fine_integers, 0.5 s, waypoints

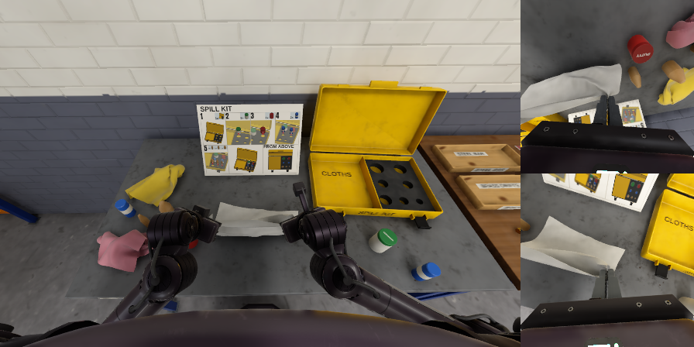R 383 -101 173, 49 8 -87, 36 -93 12, 2. L 381 150 173, 48 -7 -87, 35 93 11, 2. Base. Head 0 52. Camera 128 0 716, 62 0 -78, 0 -100 0
38309,-10127,17304,29551,5995,8059,244,38100,15029,17254,5063,25818,284,206,0,0,0,-3,8990

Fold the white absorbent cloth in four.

38012,-10215,17011,29541,6091,7932,413,37868,15137,16978,5109,25917,376,295,-3,-11,3,0,8989
